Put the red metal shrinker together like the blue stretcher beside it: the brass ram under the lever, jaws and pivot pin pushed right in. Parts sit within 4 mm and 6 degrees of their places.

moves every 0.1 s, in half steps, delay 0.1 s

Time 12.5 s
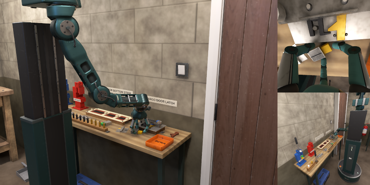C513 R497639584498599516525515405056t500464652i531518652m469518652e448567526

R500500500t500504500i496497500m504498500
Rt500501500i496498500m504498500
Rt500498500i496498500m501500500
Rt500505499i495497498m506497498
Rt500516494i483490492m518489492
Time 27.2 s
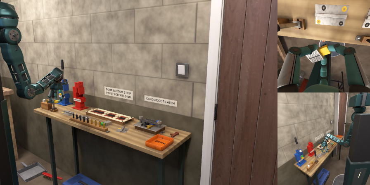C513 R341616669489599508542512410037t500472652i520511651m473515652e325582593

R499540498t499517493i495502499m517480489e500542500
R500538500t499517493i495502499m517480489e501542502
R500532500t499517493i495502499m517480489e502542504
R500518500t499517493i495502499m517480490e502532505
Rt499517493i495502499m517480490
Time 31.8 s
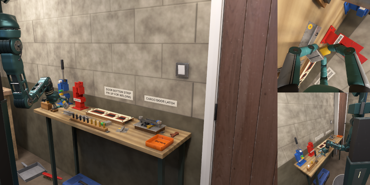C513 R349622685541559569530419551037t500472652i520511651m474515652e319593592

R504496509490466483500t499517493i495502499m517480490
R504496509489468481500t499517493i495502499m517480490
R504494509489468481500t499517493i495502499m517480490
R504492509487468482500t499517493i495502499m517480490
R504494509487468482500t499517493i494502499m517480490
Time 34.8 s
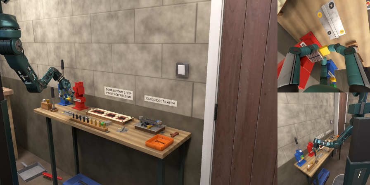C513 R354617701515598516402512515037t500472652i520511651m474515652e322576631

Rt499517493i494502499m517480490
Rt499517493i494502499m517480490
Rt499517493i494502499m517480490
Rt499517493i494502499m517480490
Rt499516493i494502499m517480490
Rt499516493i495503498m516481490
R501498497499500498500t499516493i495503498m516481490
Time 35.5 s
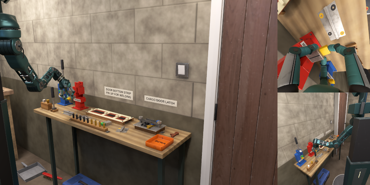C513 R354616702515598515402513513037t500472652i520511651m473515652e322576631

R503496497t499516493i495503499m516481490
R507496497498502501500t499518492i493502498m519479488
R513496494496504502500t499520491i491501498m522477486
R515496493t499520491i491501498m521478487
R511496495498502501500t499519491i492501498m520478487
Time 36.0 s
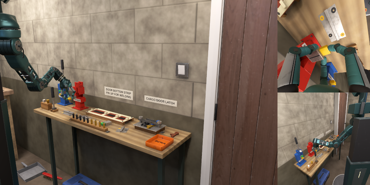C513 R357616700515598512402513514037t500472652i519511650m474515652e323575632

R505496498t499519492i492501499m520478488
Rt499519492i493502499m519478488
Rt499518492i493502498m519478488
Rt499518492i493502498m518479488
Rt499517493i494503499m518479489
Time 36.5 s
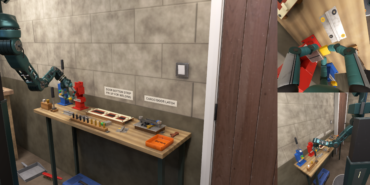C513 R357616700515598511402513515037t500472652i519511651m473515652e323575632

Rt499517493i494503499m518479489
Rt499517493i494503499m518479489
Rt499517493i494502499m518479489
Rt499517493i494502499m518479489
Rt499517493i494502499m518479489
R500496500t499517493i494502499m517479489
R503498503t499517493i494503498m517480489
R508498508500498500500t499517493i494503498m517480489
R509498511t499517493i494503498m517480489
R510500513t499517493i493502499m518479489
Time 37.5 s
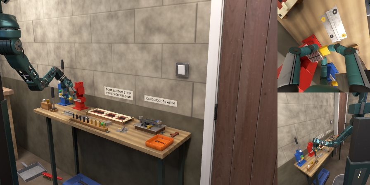C513 R358616701515598511402513514037t500472652i520511650m473515652e324574633

R510502513t499519492i492502499m520478487
R510502513t499520491i492501498m521478486
R509502511502500499500t499519492i492502498m520478488
R509502511t499518492i493502498m519478488
R509498511500500500500t499518492i493503498m518479488
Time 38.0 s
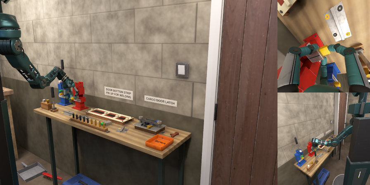C513 R361618705515598511402513514037t500472652i519511651m474515652e325571636

R511496515498500501500t499518493i493503499m518479489
R512496517t499518493i493502499m518479489
R514496518t499518492i492502498m519478488
R514498518t499518492i492502498m518479488
R512496517t499518492i493502498m518479488
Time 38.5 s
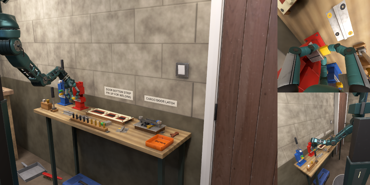C513 R363618707514599509402512513037t500472652i520511651m474515652e327567640

R510496513t499517493i493502499m518479489
Rt499518493i493502499m518479489
Rt499518492i493502498m518479488
Rt499518492i492502498m518479488
Rt499518492i493502498m518479489
Rt499518493i493502499m518479489
Rt499518492i493502498m518479488
Rt499518492i493502498m518479488
Rt499518492i493502498m518479488
R501496502t499518492i492502498m518479488
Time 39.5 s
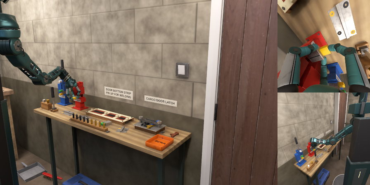C513 R364617708514599509402512513037t500472652i520512651m474515652e327566641

R500498500t499513495i495501499m514485493
Rt500504499i498500500m504495499
Rt500499500i501500500m499500500
Rt500499500i501501500
Rt500498500i502501500m499501500
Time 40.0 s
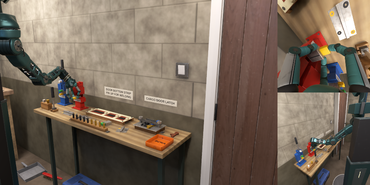C513 R364617708514598510402513514041t500470652i521512651m472516652e327567640

Ri502501500m499501500
Rt500497500i503502500m497502500
Rt500497499m497502499
Ri504502500m499501499
Rt500499500i505503501m501500500
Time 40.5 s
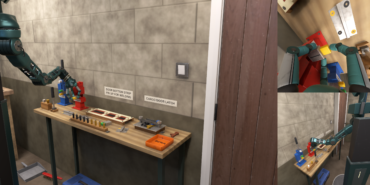C513 R364617709514598510402513514049t500467652i525514651m469518652e327567640

R498502496t500499501
R495502494i503502501
R491500489
R485498481i502501501
R480500476504500498500t500504500i498499501m502499501
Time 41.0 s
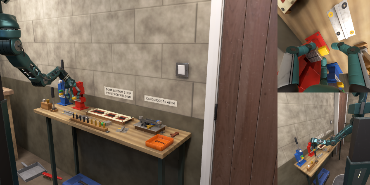C513 R362617706514598510402513514052t500466653i529517652m470517652e326569638

R483502477512500492500t500506500i496498500m504498500
R487504482520500487500i495497500
R490506487527500482500t500505500i495497500m505497500
R491506489530500478500t500505500i495497500
R491506491530498478500t500505500i495497500m504498500
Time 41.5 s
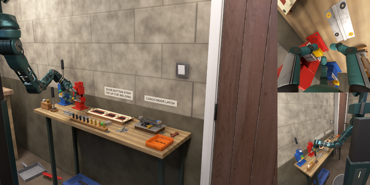C513 R359618702526592528404522517038t500474653i523514653m475514653e321581624

R493506490530498480500t500505500i495497500m505497500
R493506490532500479500t500505500i495497500
R494506492532500479500t500505500i495497500m504497500
R494506492530500480500t500505500i495497500m505497500
R492506492529500481500t500505500i495497500
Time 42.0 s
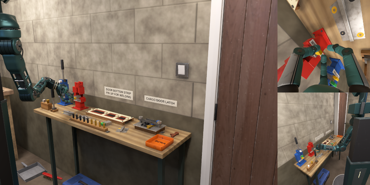C513 R358619701542575552409534524023t500481653i516509653m481511653e317589609

R493506494521500484500t500505500i495497500m505497500
R496504495513498490500t500505500i495497500m505497500
R499502498506500495500t500505500i495497500m505497500
R503500501t500505500i495497500m505497500
Rt500505500i495497500m505497500
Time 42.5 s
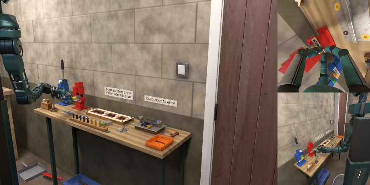C513 R357620700548564560412539528007t500489653i509505653m488507653e316590605

Rt500505500i495497500m505497500
Rt500505499i496498499m505497499
Rm505497500
Rt500505498i493496496m506497497
R503500503i492496496
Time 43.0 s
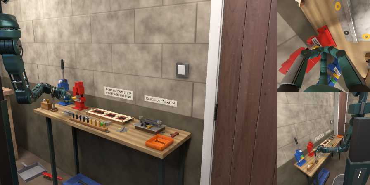C513 R357620700548564560412539528000t500492653i507504654m493504654e316590605

R506500508t500506497
R510500513m505497497
R511500515
R512500517
R513496518t500510495i486492492m511493493
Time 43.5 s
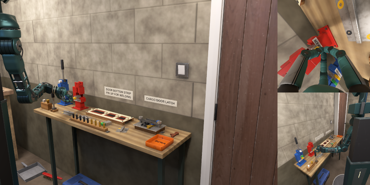C513 R359620702548565559412539528000t500493653i507504654m493504653e316589607

R517496523t500519489i475485481m523487483
R518498525t500527482i466480469m532482472
R518498525t500526482
R515498524
R514498522
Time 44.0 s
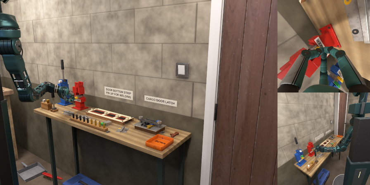C513 R362619706548565559412539528000t500495652i506503653m494503652e317588611

R514498522
R513498520
R511498519
R512498521
hold
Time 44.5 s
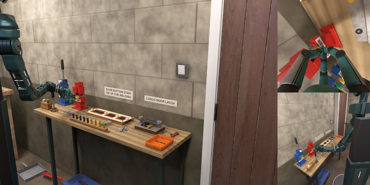C513 R363619707548565559412539528000t500495652i506503653m494503652e318587613

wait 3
R506498513t500524484i468481471m529483474
R501498502t500510491i481489483m517490485
R501502478502496495500t500487499i507504496m492504497
R506506449499492487500t500474501i524514499m477513500
R524510421495488478500t500478502i524514501m476514502
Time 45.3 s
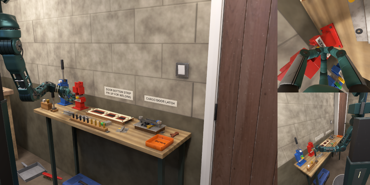C513 R364620705548564560413541527003t500489650i508504650m492505649e318590606

R549508408494484472500t500481502i520511503m481511503
R571508409491482469500t500491500i509505501
R584506419486480469500
R591502429485482472500
R593500433482482473500
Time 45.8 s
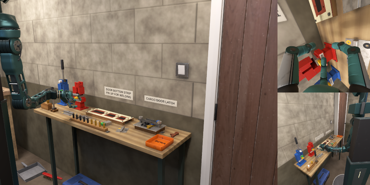C513 R380622683553557563423563509054t500465652i531518653m469518652e318594583

R593498433478484475500
R593498434477484477500
R594498436478484479500
R592500437475484483500
R571502449479488487500
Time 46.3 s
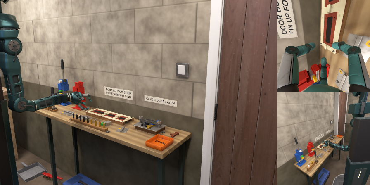C513 R404621665556558559437576484054t500464652i531518653m469518652e318594580

R547500464486494493500
R522500481492498497500
R508496492
hold
R500498500500500500500
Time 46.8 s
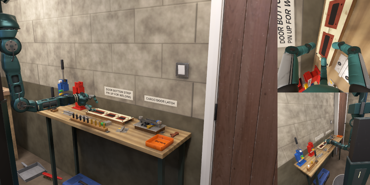C513 R413622658556560557443578474054t500464652i531518653m469518652e319594580

hold
hold
hold
R509500490499504498500
R520502476497506497500
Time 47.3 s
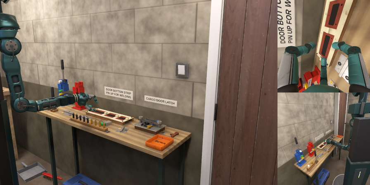C513 R414622658557560556443578475054t500464652i531518653m469518652e319594580

R536506458491506495500
R551508442486506493500
R561510431480500494500
R566514427474496496500
R565518425472492501500
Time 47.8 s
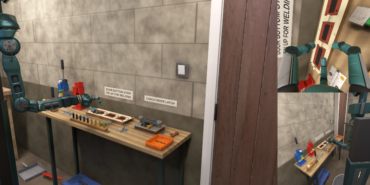C513 R427624642561565546446576464054t500464652i531518653m469518652e323594581

R563518426472492506500
R558522424474492511500
R549522428475494513500
R534516443482496513500
R520510462489498509500
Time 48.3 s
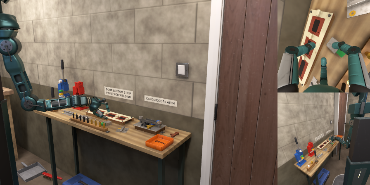C513 R440629624552578535443562446054t500464652i531518653m469518652e336592582

R510506483
R504502494498500501500
hold
hold
hold
R498504501498500501500
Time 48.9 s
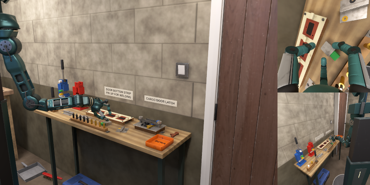C513 R442630621550580533442559444054t500464652i531518653m469518652e338592582

R499510503
R499518503
R499524503499498498500
R498528501
R500528500500500500500
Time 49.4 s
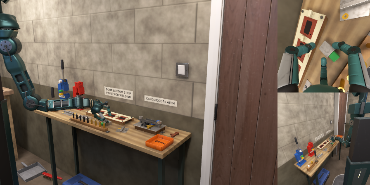C513 R441635622550580532443559443054t500464652i531518653m469518652e338592582

R502520499
R500512500
R500506500
hold
hold
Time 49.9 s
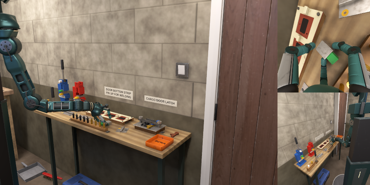C513 R442638622550580532442559443054t500464652i531518653m469518652e338591582

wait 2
Rt500505500i495497500m505497500
Rt500511500i490494500m510494500
R498500501t500512500i489494500m510494500
Rt500511500i495497500m499500500
Rt500502498i491495496m509495496
Rt500509494i480488489m521488489
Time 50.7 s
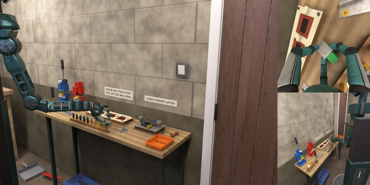C513 R441638622550580532442559443039t500478652i526515654m472516654e338592582

Rt500516490i469482481m532482482
Rt500517490i467481479m533481479
Rt500510495m533481480
Rt500502499
Rt500498502
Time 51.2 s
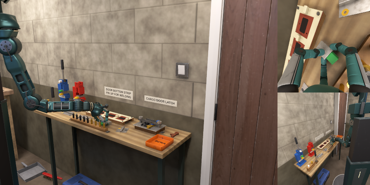C513 R441638622550580532442559443026t500494643i524514652m474515652e338592582

Rt500498501
hold
Rt500501500
Rt500501500
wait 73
R500492500
R500484500
R500472500
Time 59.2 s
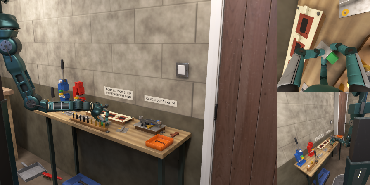C513 R442638622550580532442559443026t500494643i524514652m474515652e338592582

R496462502
R488456512501498497500
R475458528504496494500
R460466548507492490500
R445472564510488487500
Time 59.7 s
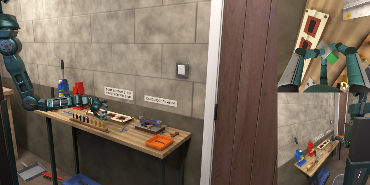C513 R438628626551579535445561443026t500494643i524514652m474515652e333593582

R436474572511488484500
R429474576512486484500
R424474575513486485500
R423474574514486487500i468482480
R422472572512488488500
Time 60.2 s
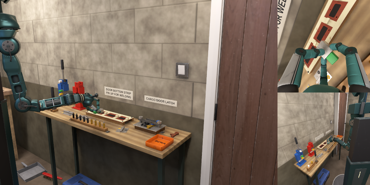C513 R421622645556567548460573444026t500494643i524514652m474515652e320594580

R422470570513488490500
R419470569512488492500
R419470569512488492500
R418470567510488493500
R421472564509490496500
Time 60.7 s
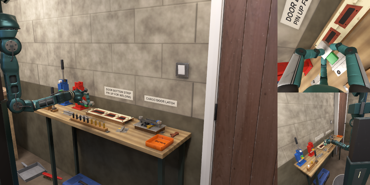C513 R400614664556557560472581449026t500494643i524514652m474515652e314594576

R438476552508494499500
R458484534504496500500
R481492515
R494494505500498500500
hold
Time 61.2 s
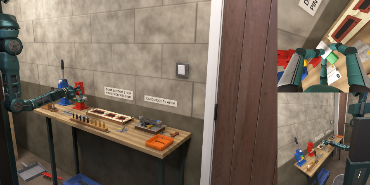C513 R388611674554554565475584451026t500494643i524514652m474515652e314594575

hold
hold
hold
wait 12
R498500501
R496500502
